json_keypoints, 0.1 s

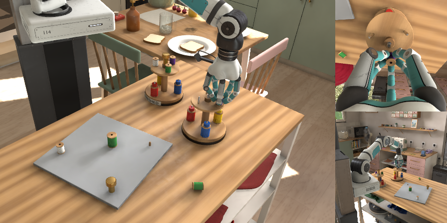R 673 379 157, 0 0 -100, 43 90 0, 22, tips 0 -20 147, 18 -6 147, 11 15 147, -11 15 147, -19 -6 147. Base. Camera 1370 -234 754, -69 41 -59, 48 88 5
{"arm": {"points": [673.2, 378.3, 276.6, 663.9, 360.0, 156.6, 681.9, 397.6, 156.6], "thumb": [0.0, -19.8, 146.9], "index": [18.0, -6.3, 147.1], "middle": [10.6, 15.1, 146.6], "ring": [-10.6, 14.8, 147.4], "little": [-18.6, -6.0, 146.9]}, "base": [0.0, 0.0, 0.000]}

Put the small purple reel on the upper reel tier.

{"arm": {"points": [672.5, 378.4, 277.2, 661.7, 356.9, 157.1, 682.7, 400.7, 157.2], "thumb": [0.0, -24.8, 145.9], "index": [23.0, -8.3, 146.1], "middle": [13.7, 19.1, 145.6], "ring": [-13.6, 18.8, 146.4], "little": [-23.6, -8.0, 145.9]}, "base": [-0.1, -0.2, 0.000]}
